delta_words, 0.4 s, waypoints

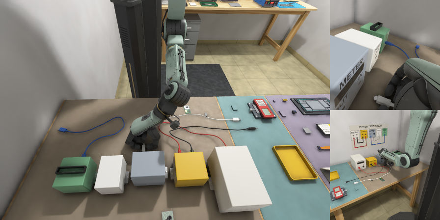R -71 566 278, 0 94 -34, -100 0 0, 11, tips 23 35 129, 23 77 131, 8 52 89, -13 48 80. Base. Camera 564, 2 76 65, 100 -3 0

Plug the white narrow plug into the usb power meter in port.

R down 3 tipaway 0 close 7t500505500i501495500m500500500r500500500 B500500500
